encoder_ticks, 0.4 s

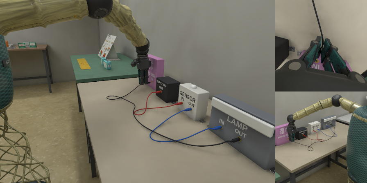R joints 105 -6 54 64 -60 -63 51, 843 229 56, 5 1 -100, -15 99 0, 11. Torso joints 637. Base. Camera 557 -849 400, 21 91 -35, 97 -22 0
3238,1977,2662,2780,1363,1334,2630,11,637,0,0,2048

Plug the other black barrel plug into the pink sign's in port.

3240,1969,2651,2766,1349,1356,2632,0,637,0,0,2048
